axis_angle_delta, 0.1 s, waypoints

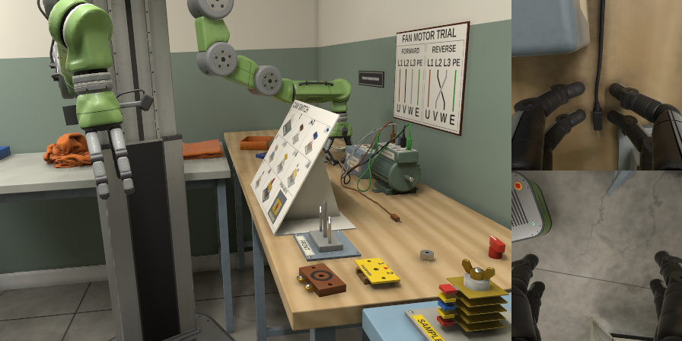R 554 -259 195, 8 6 -100, 98 -20 7, 126, tips 18 -74 147, 18 74 147, -18 74 147, -18 -74 147. L 138 664 15, 0 0 -100, -51 -86 0, 26, tips 18 21 146, 18 -21 147, -18 -21 147, -18 21 146. Base. Camera 1288 -440 381, -82 52 -24, 55 84 -4

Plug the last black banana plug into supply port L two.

right position: 0.0 0.0 0.0; rotation: 0.53 -0.85 -0.02 0.1; ring: 0.0 0.0 0.0
left position: 0.0 0.0 -0.1; rotation: -0.53 0.08 -0.85 0.2; gripper: 2.5; thumb: 0.0 -0.2 0.0; index: 0.0 0.2 0.0; middle: 0.0 0.2 0.0; ring: 0.0 -0.2 0.0
base: 0.0 0.0 0.0
